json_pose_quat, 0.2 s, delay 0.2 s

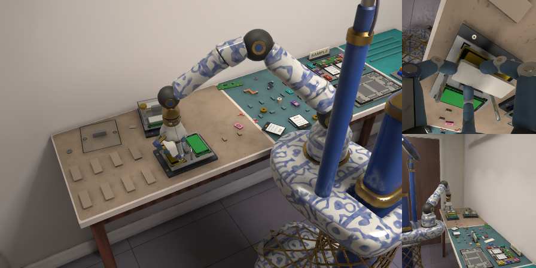R 397 418 66, 0 0 -100, 99 -14 0, 38, tips 0 -27 132, 24 12 133, -24 13 133. Base. Camera -546 916 1046, 64 -42 -64, -57 -82 -4
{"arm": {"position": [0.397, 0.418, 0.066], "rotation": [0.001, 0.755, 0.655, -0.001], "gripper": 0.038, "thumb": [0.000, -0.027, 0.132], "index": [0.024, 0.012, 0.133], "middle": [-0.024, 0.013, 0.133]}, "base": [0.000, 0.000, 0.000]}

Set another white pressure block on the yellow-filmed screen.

{"arm": {"position": [0.399, 0.416, 0.063], "rotation": [0.001, 0.757, 0.654, -0.001], "gripper": 0.024, "thumb": [0.000, -0.023, 0.131], "index": [0.012, 0.009, 0.127], "middle": [-0.012, 0.009, 0.127]}}
